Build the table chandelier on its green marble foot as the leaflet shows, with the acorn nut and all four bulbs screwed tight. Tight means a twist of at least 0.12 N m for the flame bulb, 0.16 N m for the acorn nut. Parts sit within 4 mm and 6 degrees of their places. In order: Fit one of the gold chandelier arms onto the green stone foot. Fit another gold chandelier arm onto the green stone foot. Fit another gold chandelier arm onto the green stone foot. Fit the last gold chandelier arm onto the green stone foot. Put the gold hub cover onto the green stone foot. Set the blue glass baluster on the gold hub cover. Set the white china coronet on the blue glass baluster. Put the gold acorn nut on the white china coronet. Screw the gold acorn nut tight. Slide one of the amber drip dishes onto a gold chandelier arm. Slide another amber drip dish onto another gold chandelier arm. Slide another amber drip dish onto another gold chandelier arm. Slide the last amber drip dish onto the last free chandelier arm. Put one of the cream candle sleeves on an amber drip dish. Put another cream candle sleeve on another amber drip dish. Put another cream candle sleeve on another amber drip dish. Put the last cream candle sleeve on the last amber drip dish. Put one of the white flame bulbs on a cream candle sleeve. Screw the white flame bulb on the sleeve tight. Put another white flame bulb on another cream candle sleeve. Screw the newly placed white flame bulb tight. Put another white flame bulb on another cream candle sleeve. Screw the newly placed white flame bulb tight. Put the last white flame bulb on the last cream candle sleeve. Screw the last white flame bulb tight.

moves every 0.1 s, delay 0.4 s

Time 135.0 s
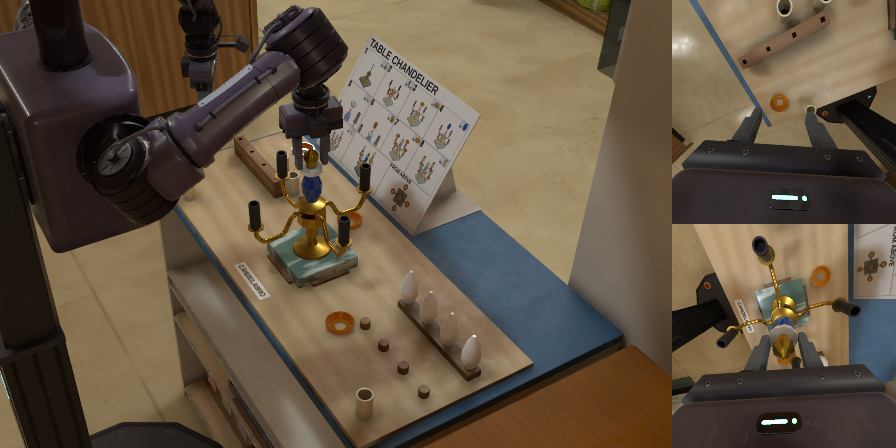C539 R488744600500600500589500546040e489645529 L428756670500600500502500400062e357669669

R500499498500447500500
R500499497501447500500e493494503
R500499497501447500500e499500501
R500499497500448500500e502502501
R500499497500448500500e502503501
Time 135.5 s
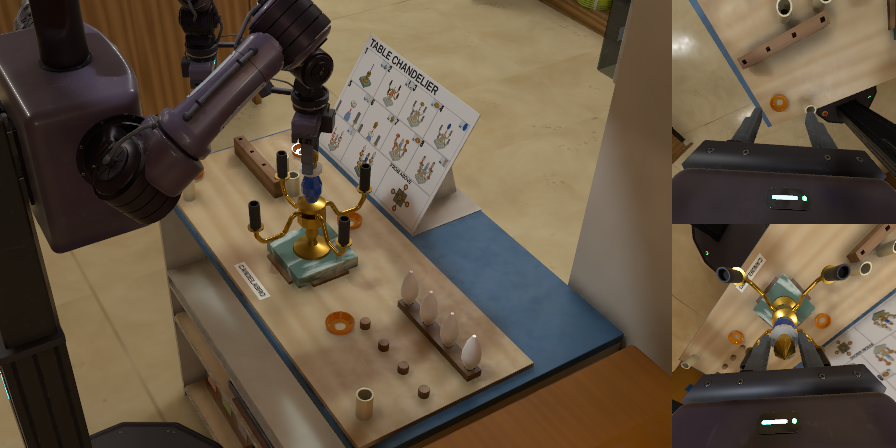C539 R488744599500600500507500600040e483638530 L428756670500600500502500400062e357669669

R500500498501447500500e501502501
R500500498501447500500e500502502
R501499498500447500500e501502502
R501499498500447500500e499501503
R500499499500447500500e498500504
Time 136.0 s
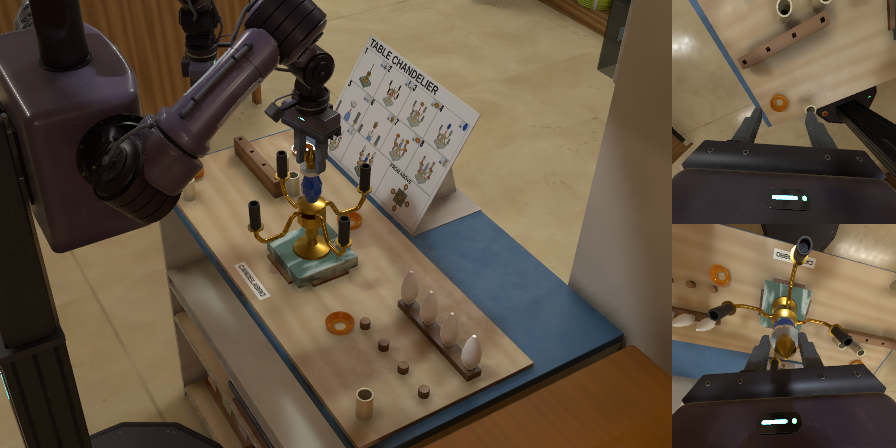C539 R488744599499600500425500566040e481636530 L428756670500600500502500400062e357669669

R500499499500447500500e500501503
R500499499501447500500e502503502
R501500499501447500500e501503502
R501500499500447500500e499502504
R500499499500449500500e500502504
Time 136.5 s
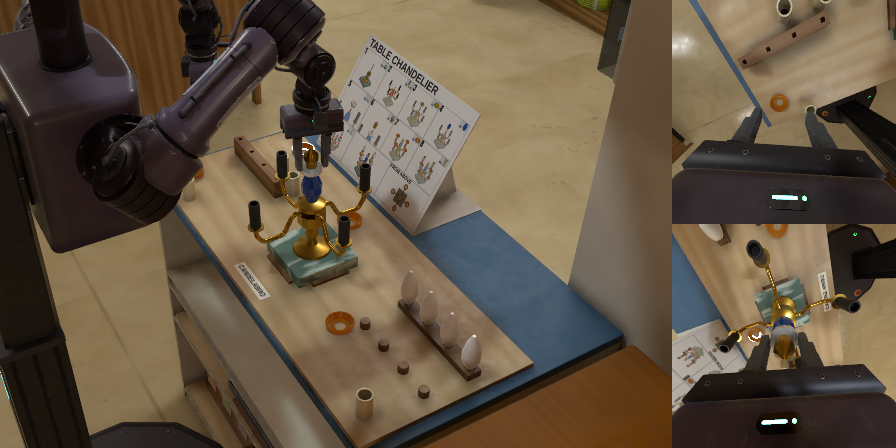C539 R488744599499600500408499461040e481636531 L428756670500600500502500400062e357669669

R499499499500452500500
R499500499500462500500
R500499499500473500500
R500499499501485500500
hold
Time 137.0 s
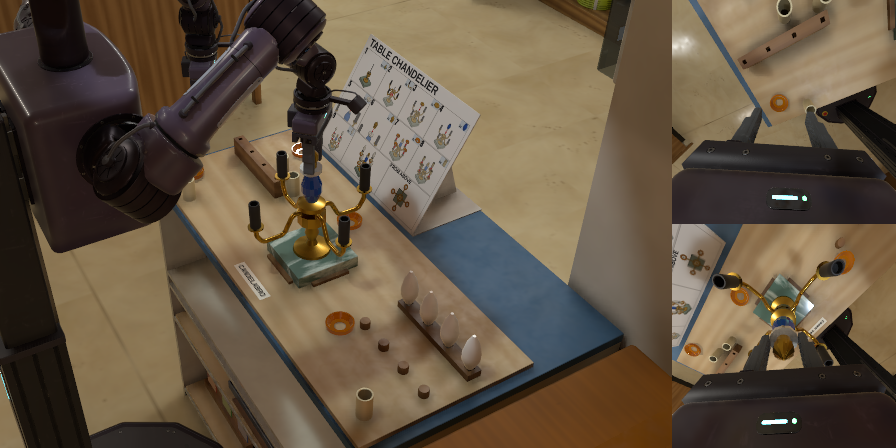C539 R489744599499600500483500401040e481636531 L428756670500600500502500400062e357669669

hold
R499499498500500500460
R499499498
hold
hold
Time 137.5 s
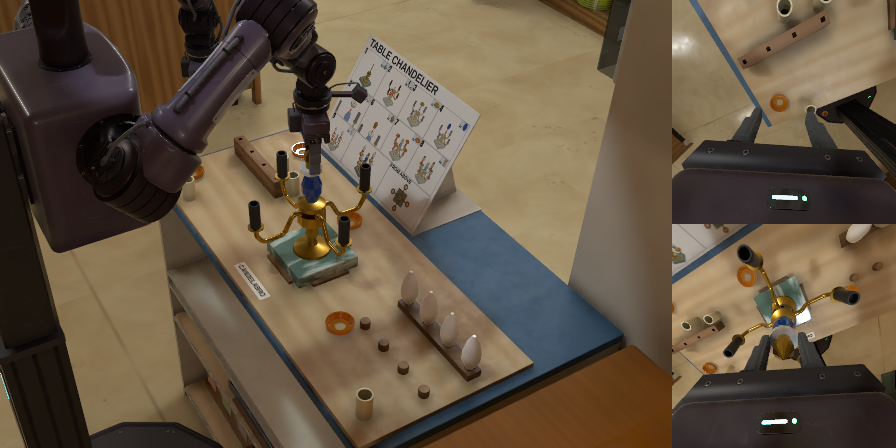C539 R489744599500600500519500402040e478634532 L428756670500600500502500400062e357669669

hold
hold
R500500497500501500500
R500500497500508500500
R500500497500518500500
R500500497500531500500
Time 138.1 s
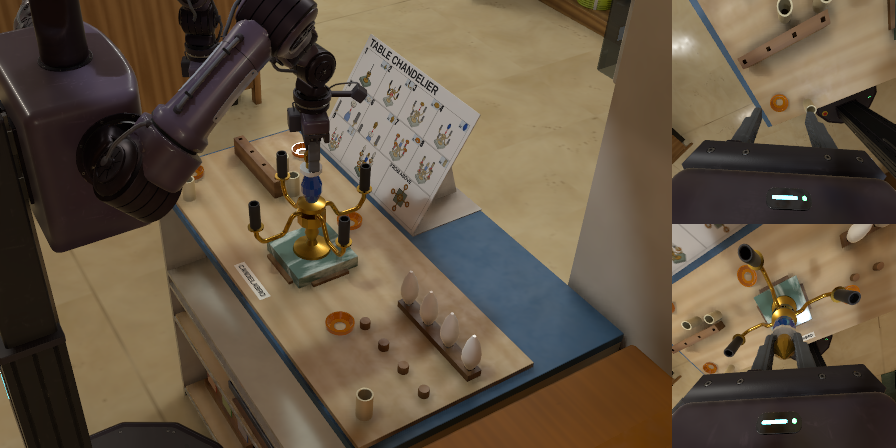C539 R489744600500600500519500402027e478634532 L428756670500600500503500400062e357669669

R500500497500542500500
R500500497500548500500
R499500497500551500500
R499500497500552500500
R499500497500552500500
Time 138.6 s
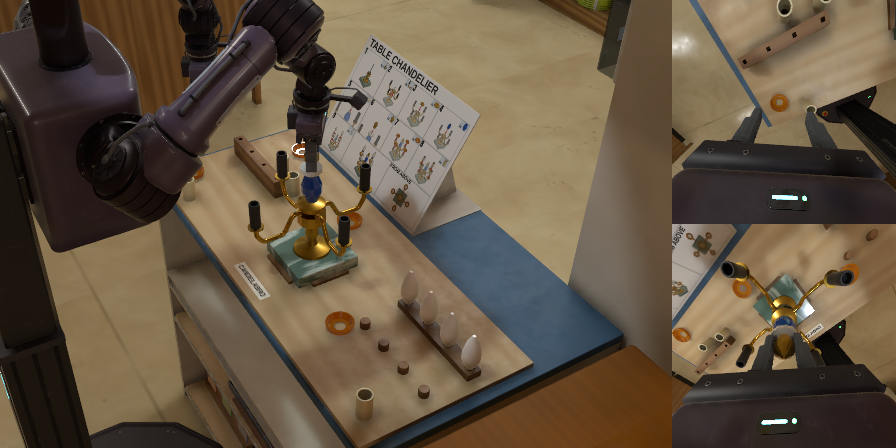C539 R489744599500600500483500401027e481636531 L428756670500600500502500400062e357669669

R499500497500552500500
R499500497500552500500
R499500498500551500500
R499500498500551500500
R499500498500552500500
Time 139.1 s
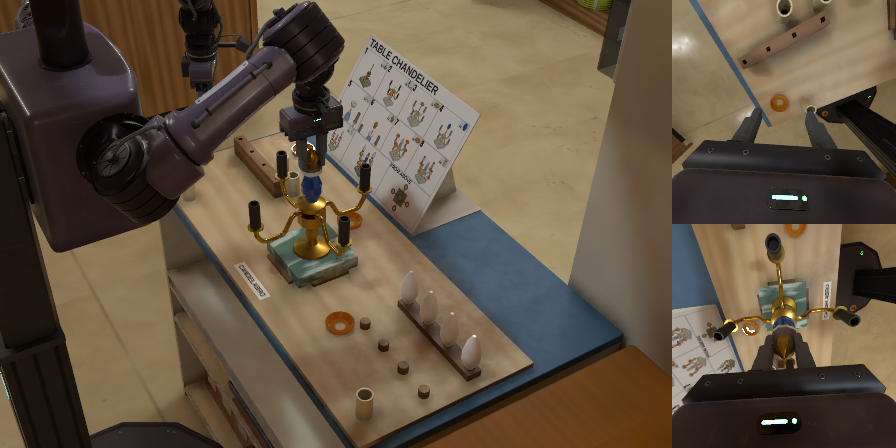C539 R488744599500600500408500460027e488643528 L428756670500600500502500400062e357669669

R499500498500552500500e504511503
R499500498500552500500e500503503
R500500499500552500500e500503503
R500500499500552500500e499501504
R500500499500552499500e499501504
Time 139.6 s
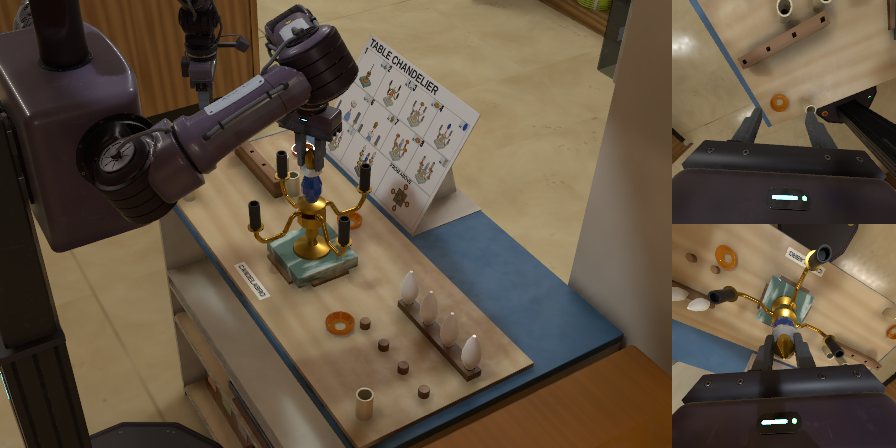C539 R488744599500600500417500555027e493651527 L428756670500600500502500400062e357669669

R500500499500552499500e497498504
R501500499500552500500
R501500498500552500500e499501504
R501500498500552500500e498500504
R501500498500552499500e498499504
